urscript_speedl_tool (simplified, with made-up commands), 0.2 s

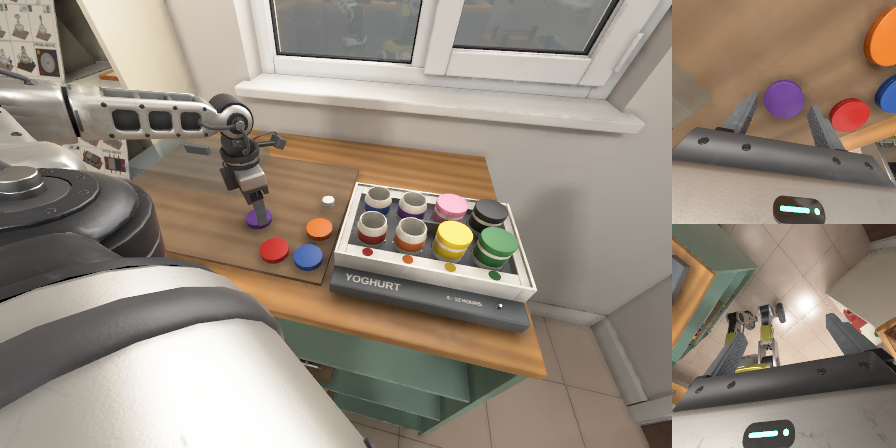R 395 160 -100, 0 100 0, 70 0 -72, 110. L -178 399 442, 0 100 0, 51 0 -86, 70. Base. Head 46 45. Camera 445, 0 71 70, 100 0 0

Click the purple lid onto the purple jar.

right: speedl(in_tool([0.000, 0.000, 0.000, 0.00, 0.00, 0.00]), a=5)
right: rq_move(0)
left: speedl(in_tool([0.002, 0.001, 0.056, 0.00, 0.00, 0.00]), a=5)
left: rq_move(92)
set_base([0.000, 0.000, 0.00])
set_head([0.00, 0.00])
